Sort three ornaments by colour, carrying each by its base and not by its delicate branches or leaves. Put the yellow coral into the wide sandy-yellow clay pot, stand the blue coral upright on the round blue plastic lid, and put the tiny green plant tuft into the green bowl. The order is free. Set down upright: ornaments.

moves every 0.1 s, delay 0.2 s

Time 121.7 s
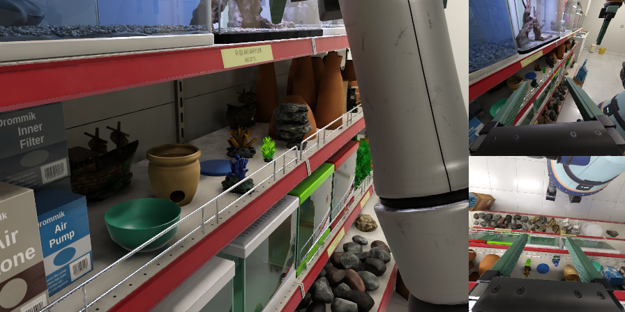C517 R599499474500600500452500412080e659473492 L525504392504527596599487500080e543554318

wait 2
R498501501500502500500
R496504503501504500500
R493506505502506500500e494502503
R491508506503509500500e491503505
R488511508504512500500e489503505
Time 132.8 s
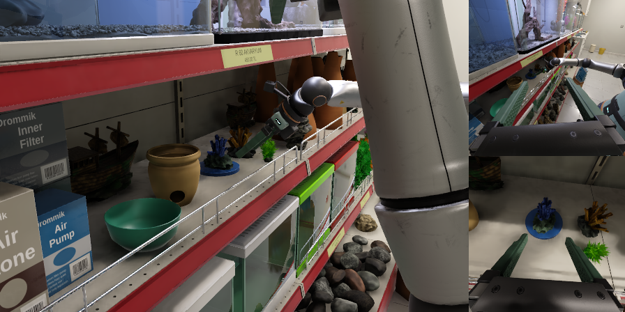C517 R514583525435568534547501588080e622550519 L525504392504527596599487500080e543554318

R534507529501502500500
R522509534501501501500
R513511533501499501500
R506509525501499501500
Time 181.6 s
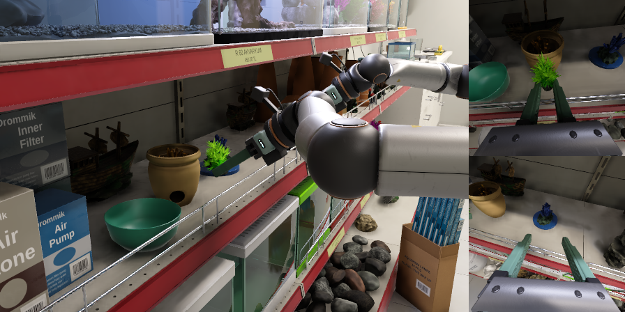C517 R533565520422558523529500596065e647541530 L491578459430560538548500588022e532541365

L464501459e499496463
L465503463
L465504466
L468504470
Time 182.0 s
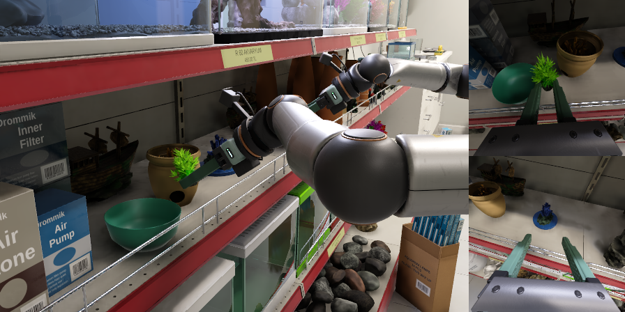C517 R534565520422558523529500596065e647541530 L478578443430560538548500588022e531540352

L476505477
L483504485
L491502493
L498500498
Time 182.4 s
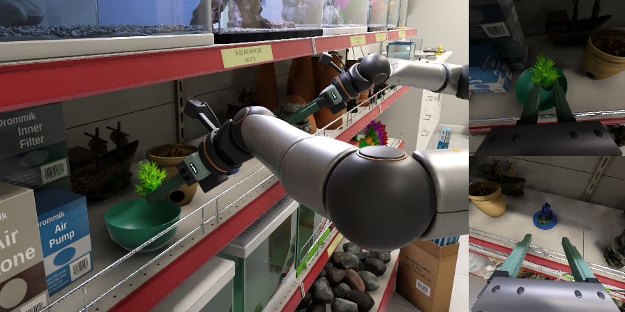C517 R533565520422558523529500596065e647541530 L465580430430560538548500588022e532542341

hold
hold
Re501496500 L495512501501500501500e500503502
L491524501e500508504
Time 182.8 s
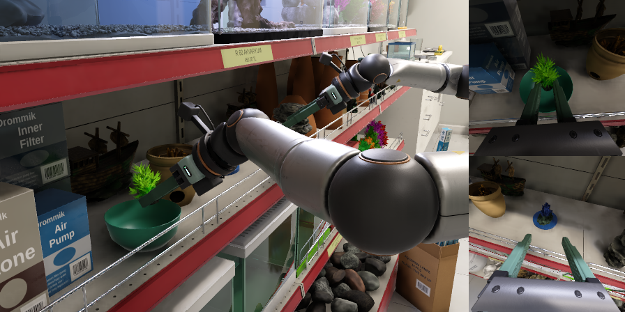C517 R533565520422558523529500596065e647541529 L465580430430560538548500588022e532542341

L489528502501500501500
L489524504
L491518504500500501500
L492513504
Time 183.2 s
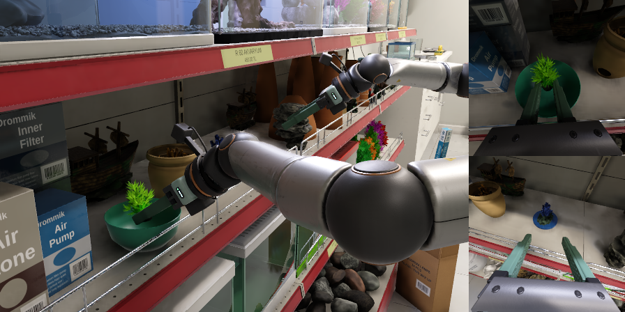C517 R533565520422558523529500596065e647540530 L461590430429559539548500588022e532545342

L493512504
L495511503
L498507502
hold
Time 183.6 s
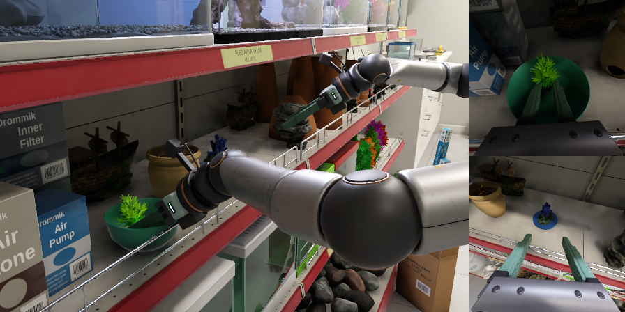C517 R533565520422558523529500596065e647540530 L457596432429558539548500588022e532548346

L500500500
hold
L500500500500500500517
hold
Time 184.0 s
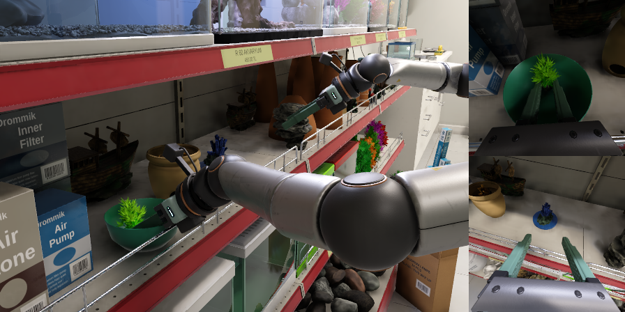C517 R533565520422558523529500596065e647540530 L457597432429558539548500588022e532549347

hold
hold
hold
hold
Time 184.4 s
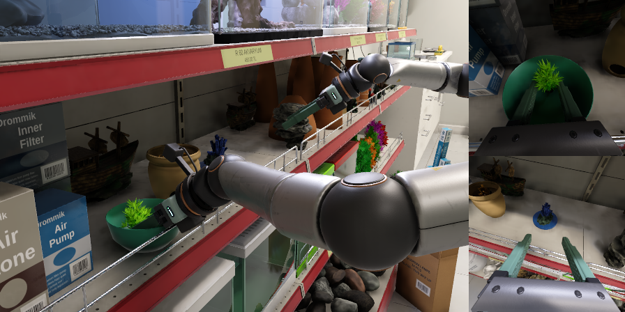C517 R533565520422558523529500596065e647540530 L457597432429558539548500588039e532549347

hold
L503496498
L507492495
L509489494
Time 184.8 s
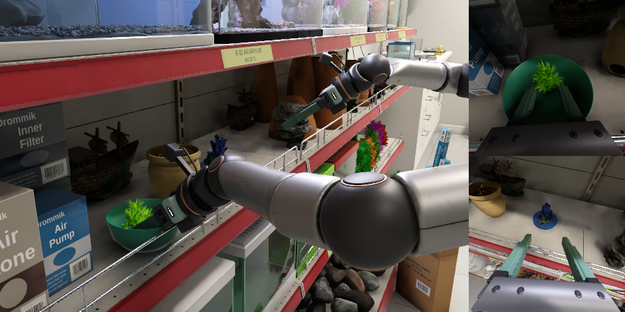C517 R533565520422558523529500596065e647540530 L458597432429558539548501588039e532549346

L511489494
L514486492
L518483489
L521480488e503489481
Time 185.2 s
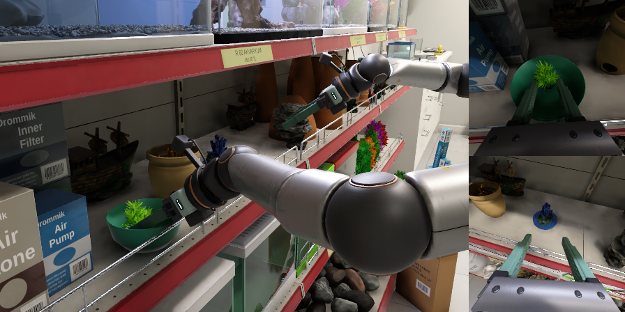C517 R533565520422558523529500596065e647540530 L463591429429558539548500588039e533547341

L524478487e504488480
L527475485e505487479
L528472484
L527472484
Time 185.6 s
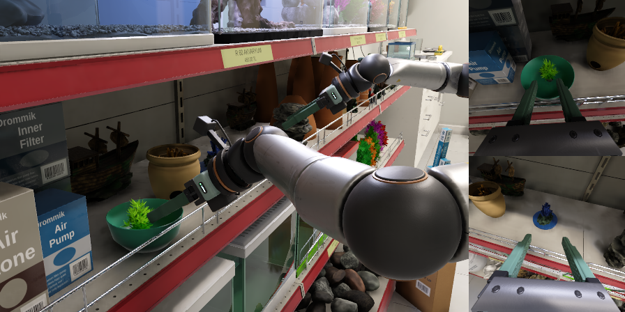C517 R533565520422558523529500596065e647540530 L473581424428558539548500588039e535542332

L525473486
L520480489
L513486493
L506494496
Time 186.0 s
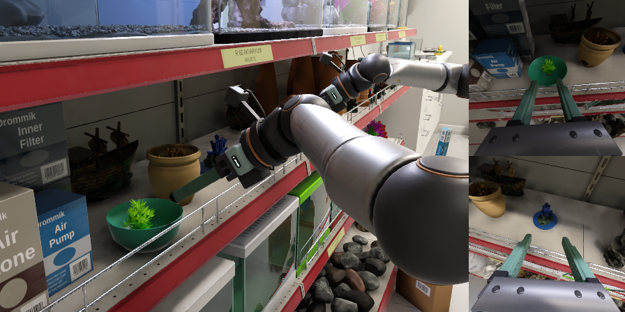C517 R533564520422558523529500596065e647541529 L484570418428558539548500588039e538538324

hold
L500500500
hold
hold
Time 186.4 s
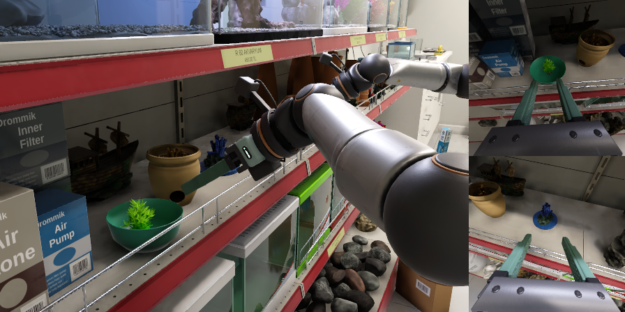C517 R533565520422558523529500596065e647541529 L486569417429558539548500588039e538538323

hold
hold
hold
hold
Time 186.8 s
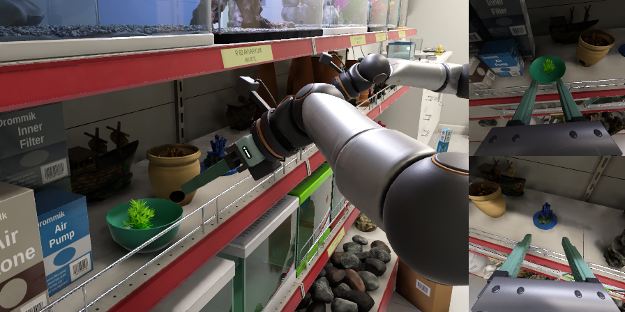C517 R533565520422558523529500596065e647541529 L486568417429558539548500588039e538538323

hold
hold
hold
hold
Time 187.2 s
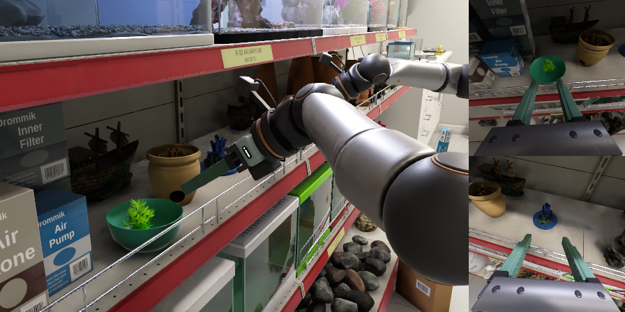C517 R533565520422558523529500596065e647541529 L486568417429558539548500588039e538538323

hold
hold
hold
hold
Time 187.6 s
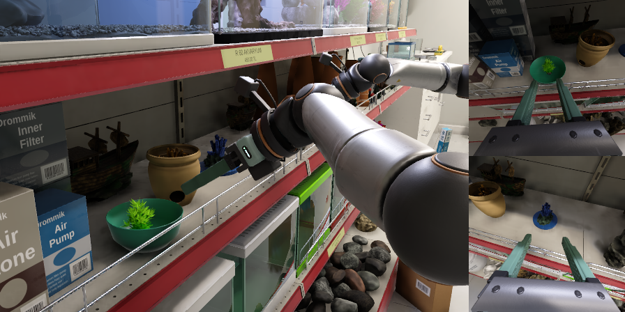C517 R533565520422558523529500596065e647541529 L486568417429558539548500588039e538538323

done
